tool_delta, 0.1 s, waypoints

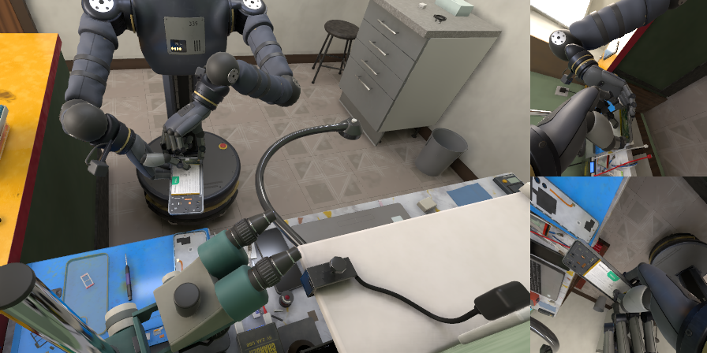R -113 536 489, 96 13 25, -14 99 0, 2, tips 19 52 119, 22 68 128, 4 70 126, -9 68 123, -31 63 110. L -121 531 514, 12 95 -30, 89 4 46, 35, tips 4 -11 123, 21 -79 126, 6 -44 74, -10 -40 66, -21 -39 60. Camera 1427, 11 74 66, 99 -14 0

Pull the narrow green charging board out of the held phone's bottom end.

R500499498499500500498t502520488i498480495m500500500r497504496l500500500 L499500501498500500501t500500500i493498500m500500500r499500500l501500500
